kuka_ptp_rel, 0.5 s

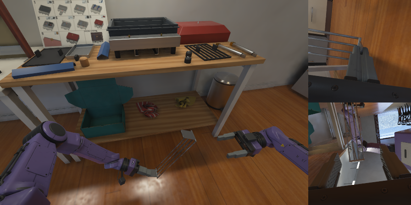R joints 69 56 93 71 18 -110 -72, 492 -218 529, -32 93 -17, -95 -33 0, 72. L joints 81 40 33 90 55 -48 -55, 400 109 289, 6 -92 -40, -15 39 -91, 3. Torso joints 317. Base. Camera 133 18 1042, 74 17 -65, 22 -98 0

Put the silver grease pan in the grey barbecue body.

R: PTP_REL {A1 -3.50, A2 -2.55, A3 -0.56, A4 10.56, A5 -0.63, A6 13.77, A7 -7.96}
L: PTP_REL {A1 -9.64, A2 -2.54, A3 12.06, A4 -2.85, A5 5.81, A6 -12.21, A7 -4.24}
L: GRIP(0.1)
